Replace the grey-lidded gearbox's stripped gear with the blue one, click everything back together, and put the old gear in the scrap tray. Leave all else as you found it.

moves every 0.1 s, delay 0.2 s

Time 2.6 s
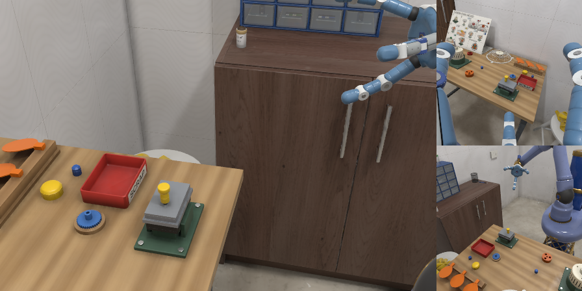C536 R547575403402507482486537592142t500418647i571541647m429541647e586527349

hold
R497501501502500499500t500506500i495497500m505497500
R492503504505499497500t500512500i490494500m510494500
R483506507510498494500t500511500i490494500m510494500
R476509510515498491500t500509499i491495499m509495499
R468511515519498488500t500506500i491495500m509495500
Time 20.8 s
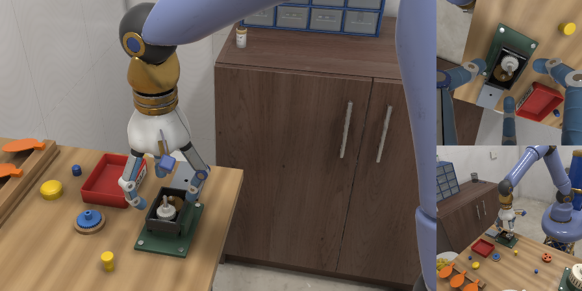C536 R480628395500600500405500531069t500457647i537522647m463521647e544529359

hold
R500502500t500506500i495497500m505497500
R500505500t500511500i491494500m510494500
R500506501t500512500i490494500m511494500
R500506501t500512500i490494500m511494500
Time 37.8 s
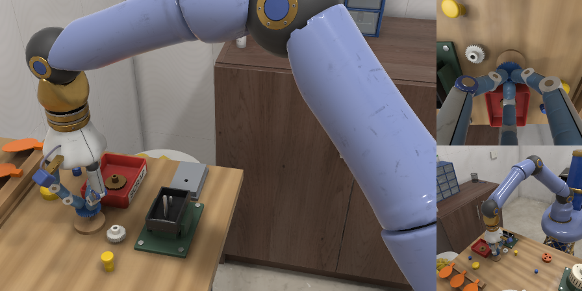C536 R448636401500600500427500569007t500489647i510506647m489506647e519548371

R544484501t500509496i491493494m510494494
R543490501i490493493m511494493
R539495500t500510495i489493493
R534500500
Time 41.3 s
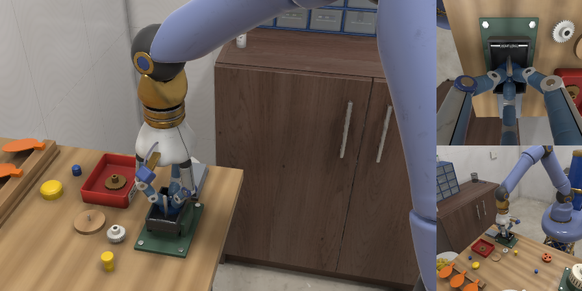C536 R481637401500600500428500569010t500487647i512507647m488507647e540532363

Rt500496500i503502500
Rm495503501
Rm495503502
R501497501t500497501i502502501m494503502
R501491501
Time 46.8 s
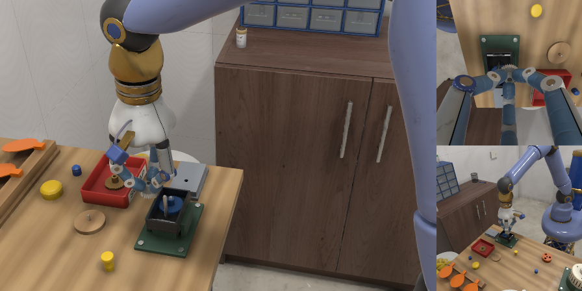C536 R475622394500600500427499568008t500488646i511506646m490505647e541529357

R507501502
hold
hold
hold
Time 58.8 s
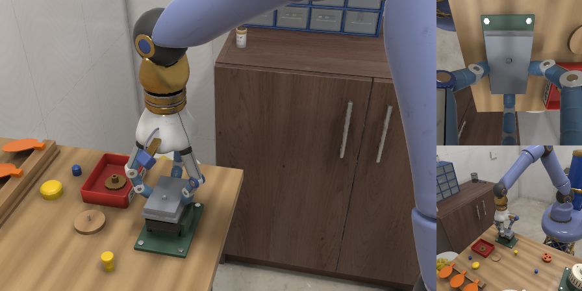C536 R481632402499600498428500569050t500464646i531518646m475515646e542531363

R500503500i486486493m504498498
R500503500
R500503500
R500502500
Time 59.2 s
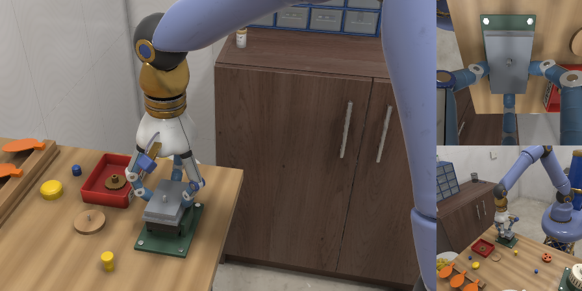C536 R481634402499600498427501569051t500464646i531518646m475515646e542532364

R500502500
hold
hold
R500500500
R500499500
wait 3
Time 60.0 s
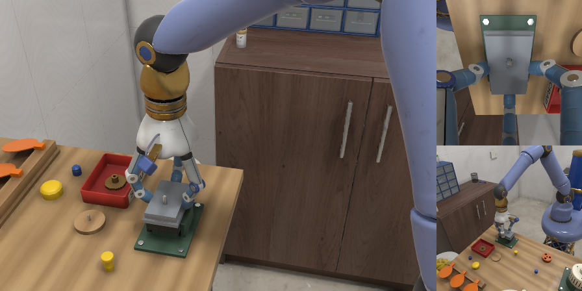C536 R481635402499600498427501569051t500464646i531518646m475515645e542532364

Rt500506499i493493498m502499500
Rt500501500i499500500m501500500
R500500500t500499500i501501500m499500500
R500501500t500498500i502501500m498501500
Rt500498500i502501500m498501500
R499498500t500497500i502501500m497502500
R500491500t500494500i504502500m492505501
R499484499m491505501
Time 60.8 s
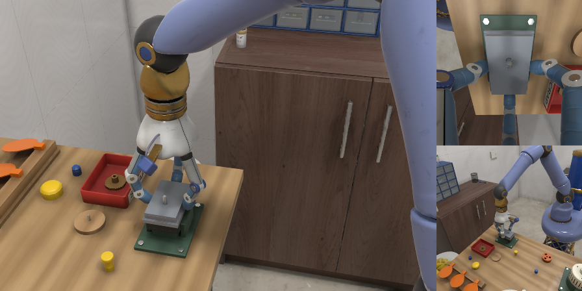C536 R481635402499600498427501569055t500462647i533519647m474516645e541532364

R494479492t500498500
R486478484
R477485474i501501500m498501500
R470494467501500499500
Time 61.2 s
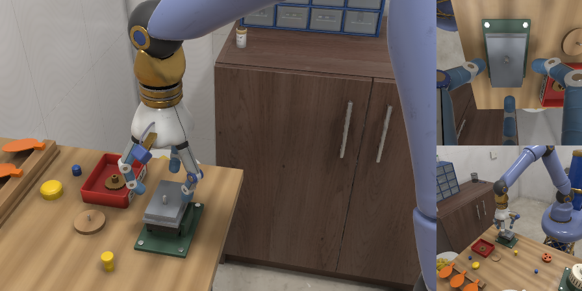C536 R479627399498600498427500569068t500457647i536521646m465521646e542530361

R469503465
R472509468e484506500
R476513474500500500500e485507503
R480515478e485507503
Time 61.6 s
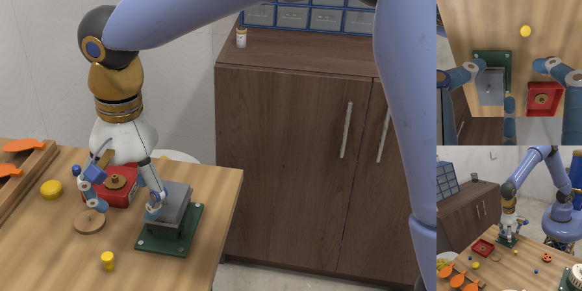C536 R467626386500600499427500569069t500457647i537521646m464522646e537530357

R486516483
R491516489500500500500
R495513495
R497510497
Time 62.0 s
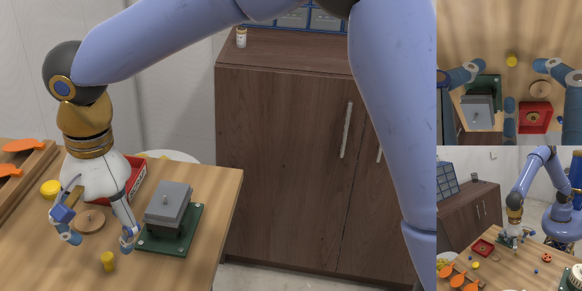C536 R459633377500600500427500569069t500457647i537521646m464522646e530533358

hold
hold
hold
hold
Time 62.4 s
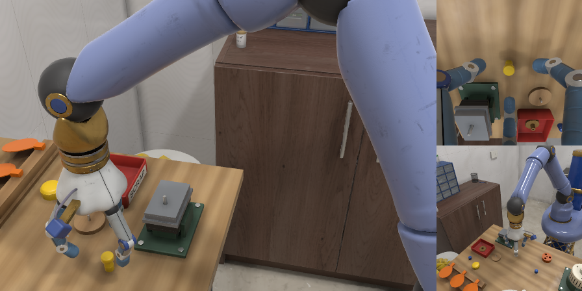C536 R458636376500600500427500569069t500457647i537521646m464522646e527534359

R500504500t500503500i498499500m502498500
R500507500t500509500i493496500m507495500
R500509501t500512500i490494500m510494500
R501509501t500512500i490494500m510494500
R501509500t500512500i490494500m510494500
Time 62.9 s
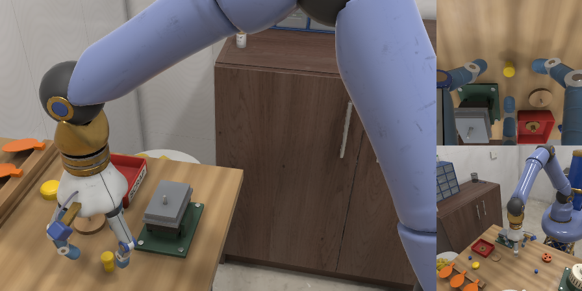C536 R458638376500600500427500569063t500461647i535520647m466520646e527535360

R500510500t500505500i491495500m505497500
R499511500t500505500i496498500m504498500
R500511500t500502499
R500509500t500503499i498499499m503498499
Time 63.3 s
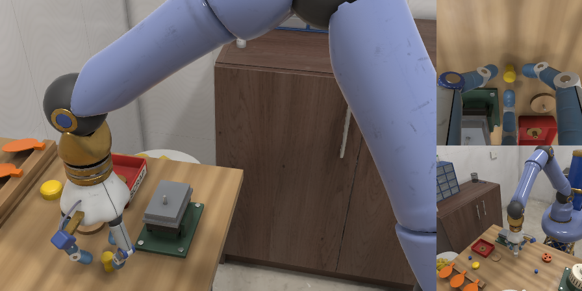C536 R458642377500600500427500568036t500475647i523513647m477513646e526536361

R500507501t500501500i499500500m499500500
R500504500t500502500i497498499m502499499
hold
Rt500499500i500499500m501500500
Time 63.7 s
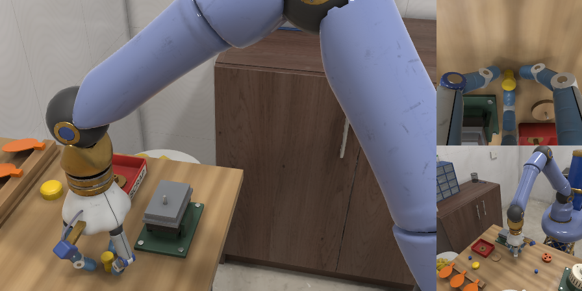C536 R458646377500600500427500569031t500478646i520512646m479512646e524538362

Ri501500501m501500501
Rt500502500i499500501m500500501
Rt500504500i496498500m503498500
Rt500504500m504498500
Rt500504500i496497500m504498500
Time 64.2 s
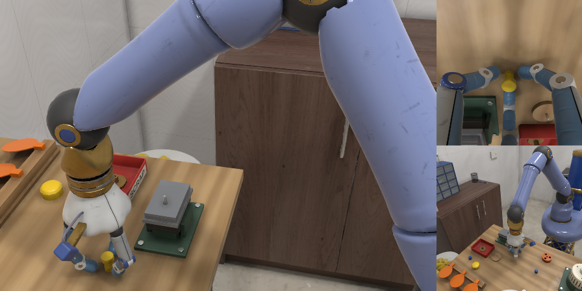C536 R458646377500600500427500568029t500478646i520511647m480512646e524538362

Rt500504500i496498500m503498500
Rt500504500i496498500m504497500
Rt500504500i496498500
Rt500504500i496498500m504498500
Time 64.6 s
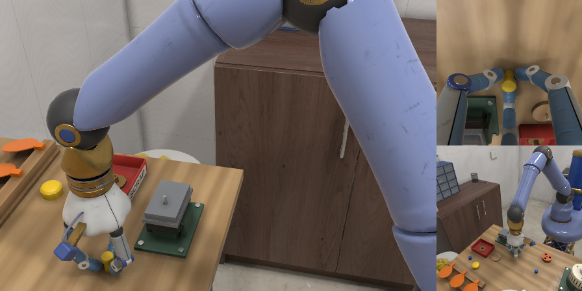C536 R458646377500600500427500568019t500484646i515508647m484510646e524538362

Rt500504500i496498500m504498500
Rt500499500i499500500m502499500
Rt500504498i494496497m506496497
Rt500509495i488493492m512493493
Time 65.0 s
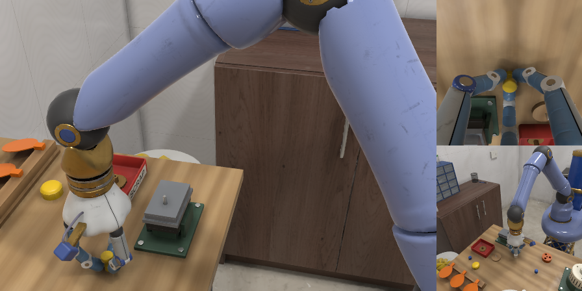C536 R458646377500600500427500568011t500488647i511507647m487507647e524538362

Rt500513493i484490489m516491490
hold
Ri485492491
hold
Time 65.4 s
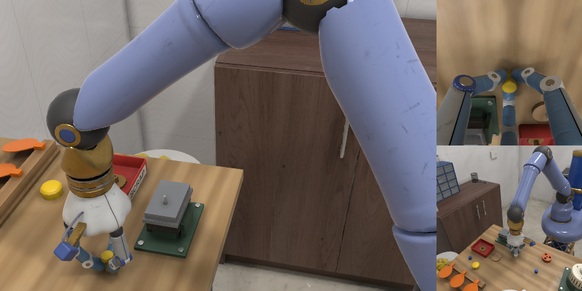C536 R458646377500600500427500568008t500489646i510505646m488506646e524538362

hold
R500493500
R501485501
R505478504
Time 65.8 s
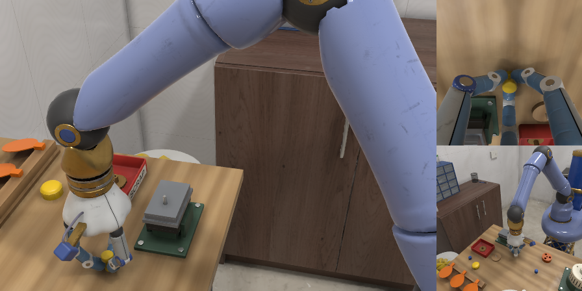C536 R458646377500600500427500568008t500489645i510506646m488506646e524538362

R509474508
R516472514
R523472519
R526477521
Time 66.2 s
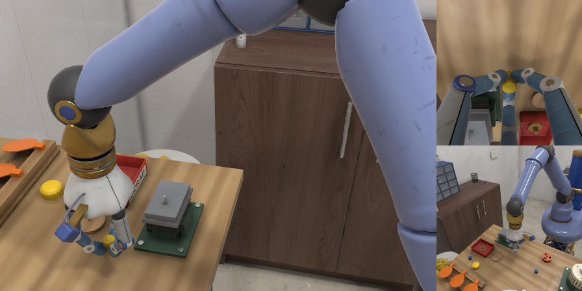C536 R460638378500600500427500569007t500489645i510506646m488506646e528534359

R525482521
R522487519501500499500
R520490517e514496499
R517493514
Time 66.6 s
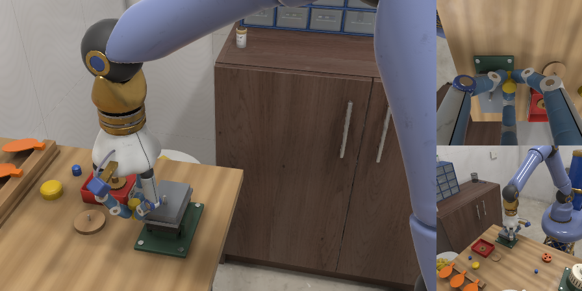C536 R471628387499600500427500569007t500489645i510506646m488506646e538529356

R513496512
R509499508
R506500505
hold
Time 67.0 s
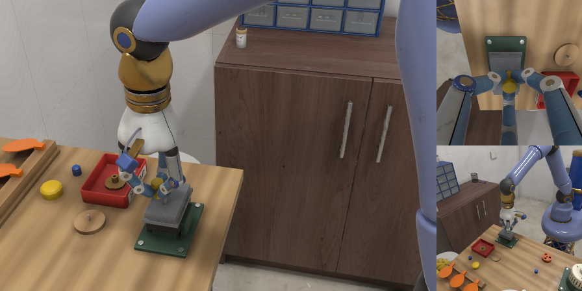C536 R478624393500600500427500569007t500489645i510506646m488506646e542528356

R501500501
hold
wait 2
R500502499
R499503499
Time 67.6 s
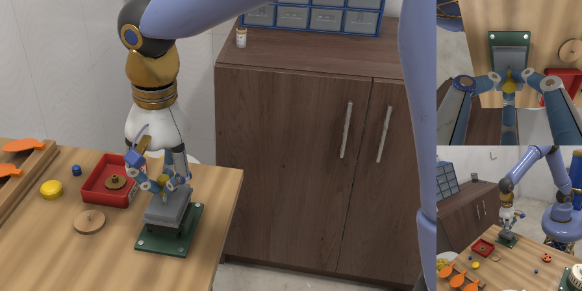C536 R480625394500600500427500569007t500489645i510506646m488506646e543528356

R499503500
R500504500
R500504500
R500504500t500510495i486492492m516492490
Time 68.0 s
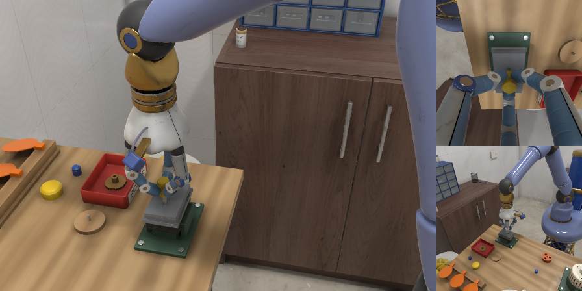C536 R479626394500600500427500569007t500489645i510506646m488506646e543528357

R500504500
R500504500
hold
hold
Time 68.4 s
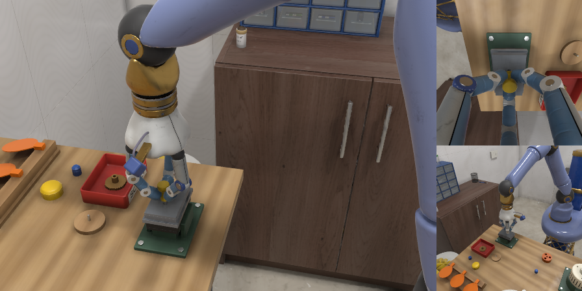C536 R480627394500600500427500569007t500489646i510505646m489506646e542528357

hold
R500501500
R500503500
R500503500
R500503500
hold
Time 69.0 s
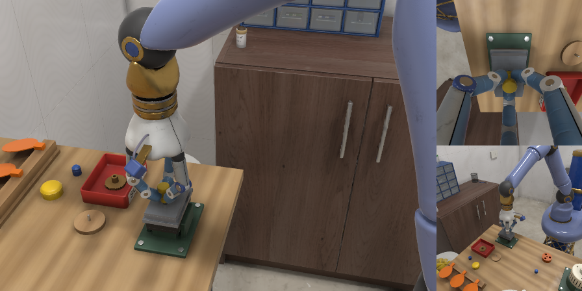C536 R479628394500600500427500569007t500489646i510505646m489506646e542529358

hold
R500500500
R500499500
R500499500
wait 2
Rt500506498i492496496m508496496
R500500500t500501500i499500500m501500500
R500501500t500499500i501500500m499500500
Rt500498500i501501500m499501500
Rt500498499i502501499m499501499
R500499500t500497499i502501499m498501499
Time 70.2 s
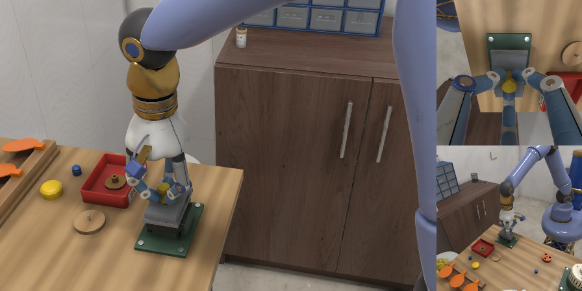C536 R480628394500600500427500569011t500487646i511506647m487507646e542528357

R500495500t500492500i509505500m492505500
R500491500t500486501i513508501m488507501
R500485500t500483501i516510501m485509501
R500478500t500482500i516510500m484510500
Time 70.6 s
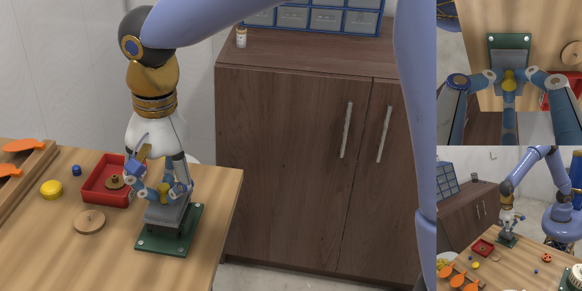C536 R479627394500600500427500569022t500481646i516509646m483510646e542528357

R502469501t500487500i512507500m488507500
R505463504t500492500
R511459509
R517459514
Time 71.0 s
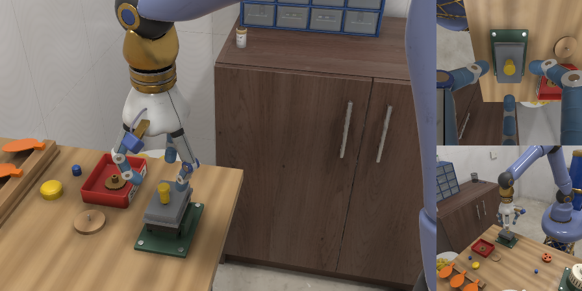C536 R480616395500600501427500569062t500461647i534519647m466520646e544526353

R523465518
R527472522
R527479523
R526485522
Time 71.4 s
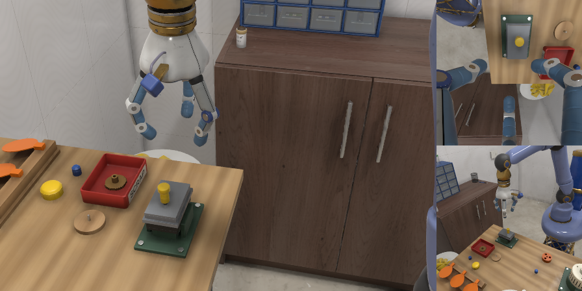C536 R488600401500600501427499569066t500459647i535520647m464521646e548524348

R524490520
R522493518
R518495515
R514497512
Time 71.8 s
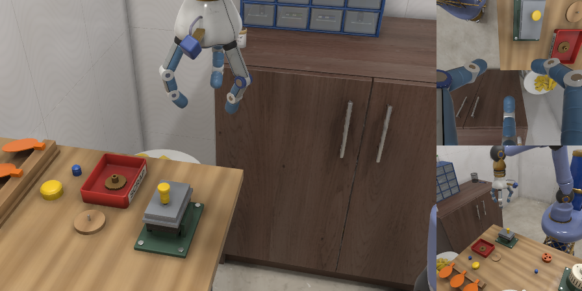C536 R499594410500600500427500569066t500459647i535520647m464521646e551523348

R511498510500500500500
R509499508
R505499504
hold
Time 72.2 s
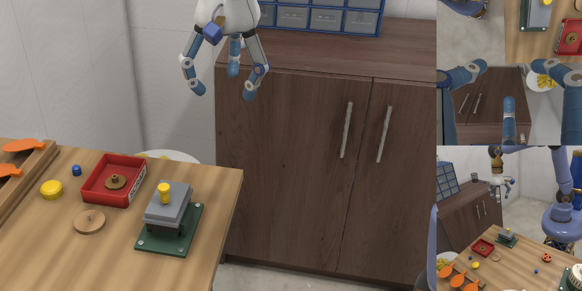C536 R505593415500600500427500569066t500459647i535520647m464521646e553523349

hold
hold
hold
hold
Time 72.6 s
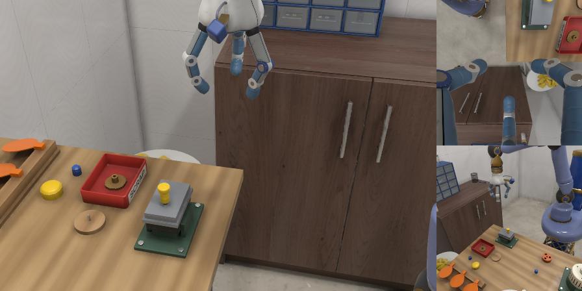C536 R506592416500600500427500569066t500459647i535520647m464521646e553523349

hold
hold
hold
hold
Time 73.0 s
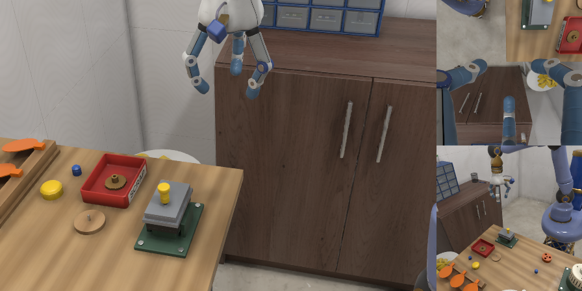C536 R506592415500600500427500569066t500459647i535520647m464521646e553523349

done
